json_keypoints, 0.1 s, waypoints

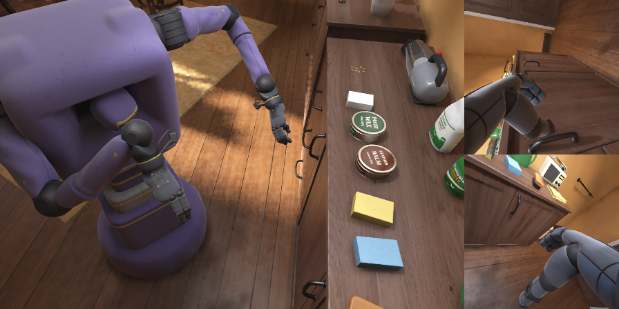R 474 42 447, -1 0 -100, 100 0 -1, 83, tips 17 -11 104, 26 92 107, 7 92 107. L 364 533 309, 52 43 -74, -71 70 -9, 42, tips 17 -11 105, 26 -69 106, 7 -69 106. Camera 890 -48 1111, -54 35 -77, 55 83 -1
{"right": {"points": [474.9, 42.2, 567.1, 423.0, 41.9, 447.4, 525.6, 41.9, 446.9], "thumb": [16.7, -10.8, 104.2], "index": [26.3, 91.8, 106.6], "middle": [7.2, 91.8, 106.6]}, "left": {"points": [301.1, 481.7, 397.2, 341.7, 554.8, 305.7, 385.7, 511.1, 311.5], "thumb": [16.9, -11.4, 105.4], "index": [26.3, -69.3, 106.2], "middle": [7.2, -69.3, 106.2]}}

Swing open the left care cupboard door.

{"right": {"points": [474.3, 42.0, 566.2, 422.9, 41.9, 446.3, 525.5, 41.8, 446.1]}, "left": {"points": [277.3, 515.1, 358.8, 344.2, 591.1, 287.2, 377.8, 538.4, 290.0], "thumb": [16.3, -11.0, 105.8], "index": [26.3, -69.5, 106.3], "middle": [7.2, -69.5, 106.3]}}
